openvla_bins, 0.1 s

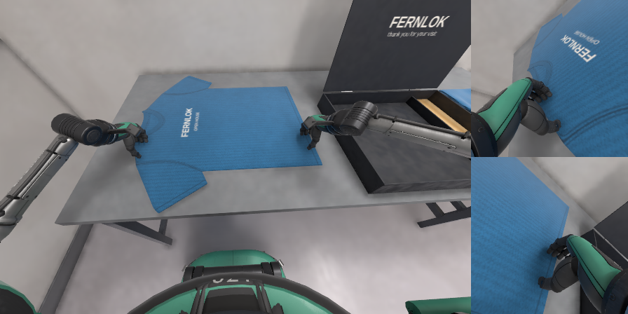R 268 -66 592, -1 56 83, -6 -83 56, 55, tips 14 12 124, 21 82 125, 4 82 125, -12 83 122, -28 84 109. L -339 -35 565, -1 57 82, 6 82 -57, 55, tips 15 -12 124, 21 -82 126, 4 -82 125, -12 -82 122, -27 -85 109. Base. Camera 460, 1 -58 -81

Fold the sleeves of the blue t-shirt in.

128 129 130 128 128 128 147 128 128 128 128 128 128 128 128 128 128 128 128 128 128 128 128 129 130 128 128 128 146 128 128 128 128 128 128 128 128 128 128 128 128 128 128 128 128 128 128
